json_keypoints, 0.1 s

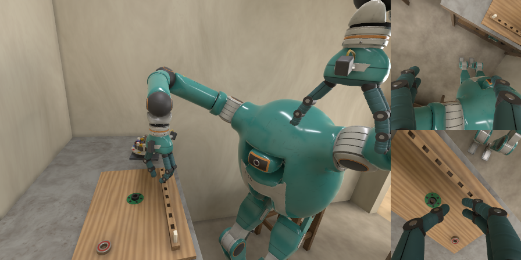R 485 -151 927, -1 -1 -100, -44 90 0, 22, tips 0 -20 146, 12 19 147, -12 19 147. L 301 219 1180, 0 0 -100, 0 -100 0, 126, tips 0 75 145, 12 -74 147, -12 -74 147. Base. Camera 736 333 1286, -59 -73 -34, -80 60 8
{"right": {"points": [486.5, -149.7, 1047.4, 494.2, -170.0, 927.5, 475.8, -131.9, 927.4], "thumb": [0.0, -20.3, 145.9], "index": [11.5, 18.8, 146.7], "middle": [-11.5, 19.2, 146.7]}, "left": {"points": [300.9, 218.6, 1300.3, 300.9, 145.5, 1180.3, 300.9, 291.6, 1180.3], "thumb": [0.0, 75.1, 145.4], "index": [11.5, -74.1, 146.5], "middle": [-11.5, -74.1, 146.5]}, "base": [0.0, 0.0, 0.000]}

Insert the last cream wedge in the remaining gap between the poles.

{"right": {"points": [499.4, -88.6, 1046.8, 509.4, -107.5, 926.8, 488.3, -70.7, 926.7], "thumb": [0.0, -20.4, 145.9], "middle": [-11.5, 19.1, 146.8]}, "left": {"points": [300.8, 218.8, 1300.4, 300.8, 145.6, 1180.5, 300.8, 291.7, 1180.4]}, "base": [0.0, -0.1, 0.000]}
